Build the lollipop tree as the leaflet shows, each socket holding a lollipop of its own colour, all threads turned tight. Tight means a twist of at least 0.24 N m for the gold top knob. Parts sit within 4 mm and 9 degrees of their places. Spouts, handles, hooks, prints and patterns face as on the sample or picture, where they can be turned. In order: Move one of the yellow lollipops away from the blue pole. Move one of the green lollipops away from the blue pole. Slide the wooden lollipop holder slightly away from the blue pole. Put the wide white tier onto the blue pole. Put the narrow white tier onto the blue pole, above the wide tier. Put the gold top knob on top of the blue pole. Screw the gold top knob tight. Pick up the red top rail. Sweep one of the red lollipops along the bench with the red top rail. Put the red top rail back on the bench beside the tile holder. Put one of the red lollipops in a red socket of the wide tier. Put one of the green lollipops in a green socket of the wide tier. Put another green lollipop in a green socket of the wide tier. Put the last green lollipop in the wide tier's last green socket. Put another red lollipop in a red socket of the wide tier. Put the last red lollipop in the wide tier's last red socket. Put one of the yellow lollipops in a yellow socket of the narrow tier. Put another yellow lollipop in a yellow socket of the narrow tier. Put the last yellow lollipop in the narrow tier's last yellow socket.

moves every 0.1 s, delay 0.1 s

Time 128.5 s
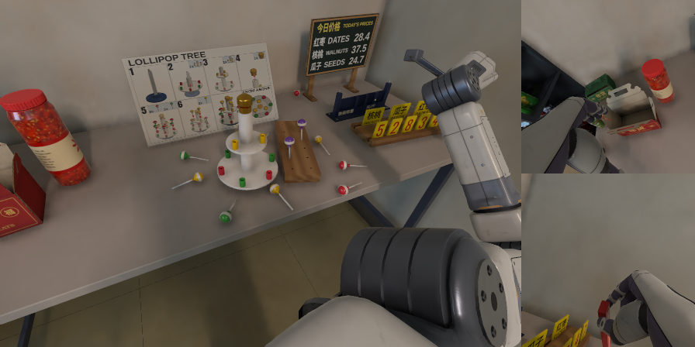C541 R620555402533563570570434527004t515535624i515563625m507545563r490543556l478542551e604593297 L380518310500600500574500433096t515512623i521394624m504394625r487393622l472396602e390512222 E452542

R487464499499492501500
R477465500500491501500
R467469500500490501500e499488518
R459476501500489500500e497490517
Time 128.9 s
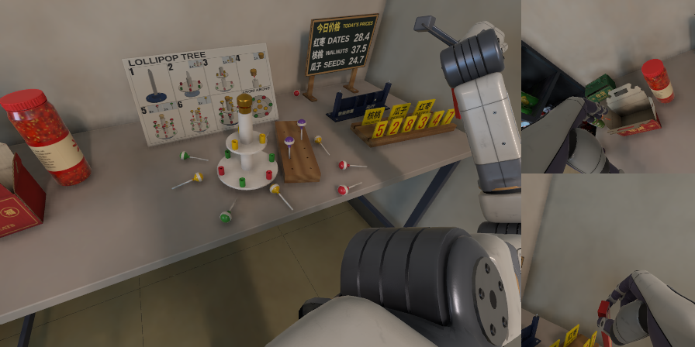C541 R613541402523565573568435536004t515535624i515563625m507545563r490543556l478542551e606587302 L380517310500600500574500433096t515512623i521394624m504394625r487393622l472396602e390512222 E452542

R455483502500489500500e497491515
R453489503501489500500
R453493503501489500500
R452495505501489500500
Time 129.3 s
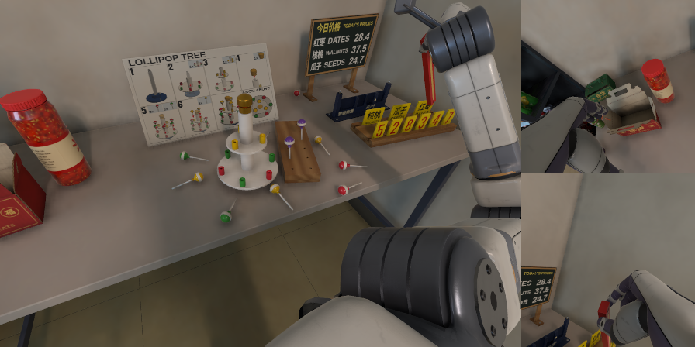C541 R594535403512564576561435545004t515535624i515563625m507545563r490543556l478542551e605583309 L380518310500600500574500433096t515512623i521394624m504394625r487393622l472396602e390512222 E452542

R452496506501490500500
R452498508501490500500e495491515
R452499511500490500500
R454501514500490500500
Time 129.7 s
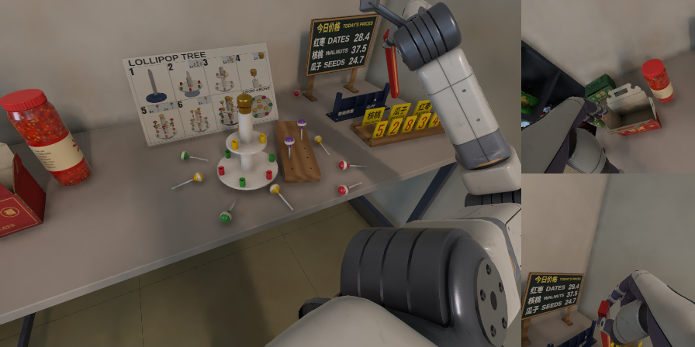C541 R573534406500563577554435553004t515535624i515563625m507545563r490543556l478542551e604578314 L380518310500600500574500433096t515512623i521394624m504394625r487393622l472396602e390512222 E452542

R455503516500490500500
R457505519501491500500
R457506522501491500500e492485517
R459507524500492500500e491485518
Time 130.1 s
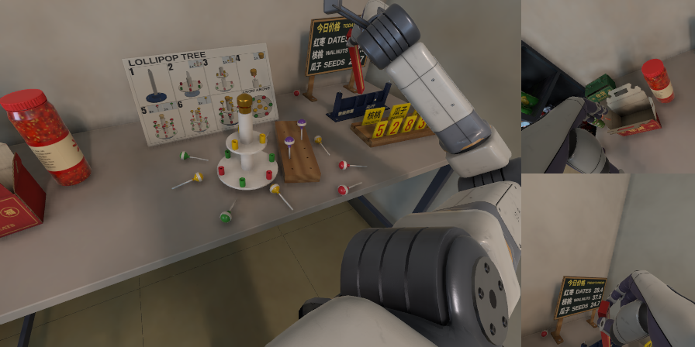C541 R554535414490563577546435560004t515535624i515563625m507545563r490543556l478542551e602572321 L380517310500600500574500433096t515512623i521394624m504394625r487393622l472396602e390512222 E452542

R461508526500492500500e490482518
R462510528500492500500e489480518
R463512530500493500500
R467513532501493500500
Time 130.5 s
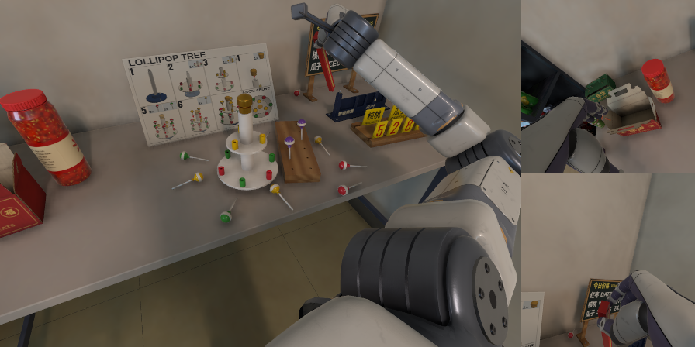C541 R537539426481564575539435565004t515535624i515563625m507545563r490543556l478542551e598564329 L380518310500600500574500433096t515512623i521394624m504394625r487393622l472396602e390512222 E452542

R470514534501494500500
R474516537500495500500
R478517540500495500500
R485519542
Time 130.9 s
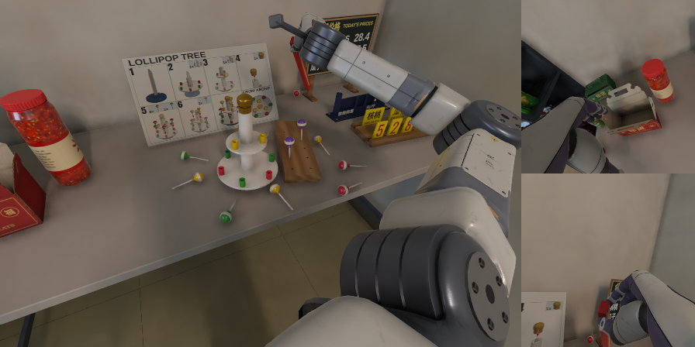C541 R525545440475564573534435568004t515535624i515563625m507545563r490543556l478542551e592555336 L380518310500600500574500433096t515512623i521394624m504394625r487393622l472396602e390512222 E452542

R491520543501498501500
R496519542501498500500
R498517540
R500514534
